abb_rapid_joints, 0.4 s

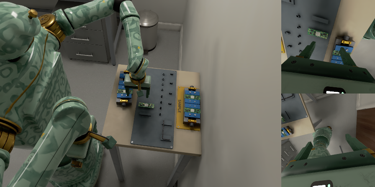R joints 136 54 -95 125 -99 120 -148, 348 -212 1155, 0 0 -100, 0 -100 0, 110. L joints 112 36 -117 112 117 -82 8, 444 154 922, 0 1 -100, -100 -3 0, 80. Torso joints 306. Base. Camera 525 -419 1804, -6 55 -83, 99 13 1
T_ROB_R: MoveAbsJ [136.1,53.5,-95.4,125.2,-98.5,120.4,-148.4], vmax, fine, tool0;
T_ROB_R: g_MoveTo 110.0;
T_ROB_L: MoveAbsJ [111.7,35.6,-116.6,111.9,116.6,-81.7,8.3], vmax, fine, tool0;
T_ROB_L: g_MoveTo 80.4;
Set_torso [305.9];
Set_base [0.0,0.0,0.0];

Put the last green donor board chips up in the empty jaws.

T_ROB_L: MoveAbsJ [107.4,29.8,-114.3,99.7,117.8,-81.5,1.4], vmax, fine, tool0;
Set_base [-0.1,0.0,0.0];
